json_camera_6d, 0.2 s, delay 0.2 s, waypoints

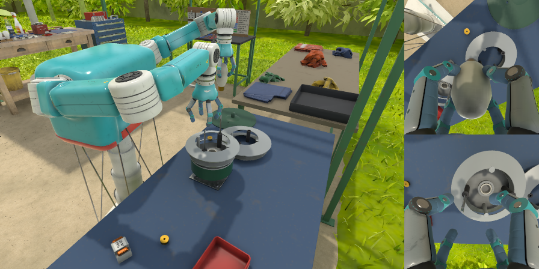R 9 -59 794, -1 85 53, 96 -14 24, 69, tips 0 -41 123, 41 0 123, 0 41 123, -41 0 123. L 87 -266 983, -1 84 54, 35 -50 79, 45, tips 0 29 122, 30 0 123, 0 -29 122, -28 0 122. Base. Camera 679, 1 -84 -54
{"right": {"position": [0.009, -0.059, 0.794], "rotation": [-0.274, -0.512, 0.814, 0.962, -0.138, 0.237], "gripper": 0.069, "thumb": [0.000, -0.041, 0.123], "index": [0.041, 0.000, 0.123], "middle": [0.000, 0.041, 0.123], "ring": [-0.041, 0.000, 0.123]}, "left": {"position": [0.087, -0.266, 0.983], "rotation": [-0.936, -0.199, 0.292, 0.353, -0.501, 0.790], "gripper": 0.045, "thumb": [0.000, 0.029, 0.122], "index": [0.030, 0.000, 0.123], "middle": [0.000, -0.029, 0.122], "ring": [-0.028, 0.000, 0.122]}, "base": [0.000, 0.000, 0.000]}

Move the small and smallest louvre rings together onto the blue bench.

{"right": {"position": [0.026, -0.079, 0.830], "rotation": [-0.280, -0.511, 0.812, 0.960, -0.144, 0.240], "gripper": 0.070, "thumb": [0.000, -0.041, 0.123], "index": [0.041, 0.000, 0.123], "middle": [0.000, 0.041, 0.123], "ring": [-0.042, 0.000, 0.123]}, "left": {"position": [0.096, -0.295, 1.028], "rotation": [-0.934, -0.203, 0.295, 0.358, -0.502, 0.787], "gripper": 0.030, "thumb": [0.000, -0.001, 0.106], "index": [-0.013, -0.001, 0.094], "middle": [0.003, 0.013, 0.093], "ring": [0.012, -0.001, 0.096]}, "base": [0.000, 0.000, 0.000]}
